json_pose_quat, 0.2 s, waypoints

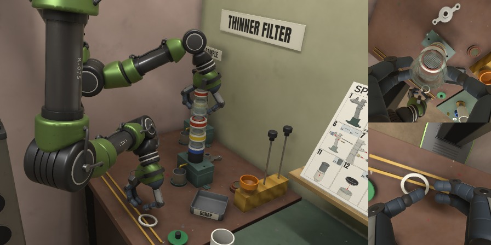R 252 -135 42, -25 1 -97, -40 91 11, 13, tips 0 -16 129, 12 15 130, -12 15 130. L 526 -28 267, -3 21 -98, 57 -80 -19, 49, tips 0 34 131, 12 -33 132, -12 -32 132. Base. Camera -112 -847 695, 52 74 -42, 83 -56 5
{"right": {"position": [0.252, -0.135, 0.042], "rotation": [0.125, 0.211, -0.969, -0.030], "gripper": 0.013, "thumb": [0.000, -0.016, 0.129], "index": [0.012, 0.015, 0.130], "middle": [-0.012, 0.015, 0.130]}, "left": {"position": [0.526, -0.028, 0.267], "rotation": [0.106, -0.948, -0.300, -0.018], "gripper": 0.049, "thumb": [0.000, 0.034, 0.131], "index": [0.012, -0.033, 0.132], "middle": [-0.012, -0.032, 0.132]}, "base": [0.000, 0.000, 0.000]}

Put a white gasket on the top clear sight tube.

{"right": {"position": [0.253, -0.136, 0.034], "rotation": [0.124, 0.211, -0.969, -0.044]}, "left": {"position": [0.526, -0.027, 0.261], "rotation": [0.105, -0.947, -0.301, -0.029], "gripper": 0.034, "thumb": [0.000, 0.028, 0.129], "index": [0.012, -0.027, 0.131], "middle": [-0.012, -0.028, 0.131]}}
